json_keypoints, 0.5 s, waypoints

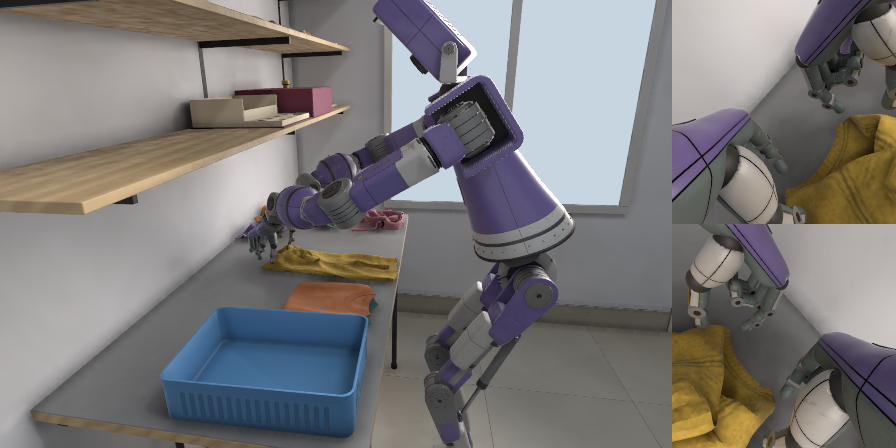R 616 -150 36, -1 0 -100, 91 41 -1, 23, tips 15 21 124, 15 73 126, 6 43 74, -10 40 66. L 630 -29 36, 0 0 -100, -91 42 0, 23, tips 15 -21 124, 15 -74 125, 6 -44 74, -10 -40 66. Base. Camera 130 1168 569, 21 -93 -32, -98 -21 -3
{"right": {"points": [616.9, -150.1, 155.9, 596.3, -158.2, 36.0, 635.3, -140.8, 35.7], "thumb": [14.9, 20.6, 124.4], "index": [15.3, 73.1, 125.6], "middle": [6.1, 43.3, 74.4], "ring": [-9.8, 39.9, 65.8]}, "left": {"points": [629.8, -28.6, 156.2, 610.0, -20.2, 36.2, 649.1, -38.3, 36.2], "thumb": [15.4, -20.6, 124.4], "index": [15.4, -73.8, 125.2], "middle": [5.9, -43.7, 74.2], "ring": [-9.9, -40.0, 66.2]}, "base": [0.0, 0.0, 0.000]}

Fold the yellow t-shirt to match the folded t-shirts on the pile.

{"right": {"points": [617.6, -149.5, 135.3, 597.3, -157.7, 15.4, 636.1, -140.4, 15.2], "thumb": [15.6, 20.6, 124.4], "index": [15.1, 73.5, 125.6], "middle": [6.1, 43.3, 74.5], "ring": [-9.9, 39.9, 65.9]}, "left": {"points": [630.5, -29.7, 135.5, 611.2, -21.2, 15.4, 650.1, -39.3, 15.6], "thumb": [15.6, -20.8, 124.4], "index": [15.3, -73.4, 125.2], "middle": [5.9, -43.7, 74.3], "ring": [-9.9, -40.0, 66.3]}, "base": [0.0, 0.2, 0.000]}
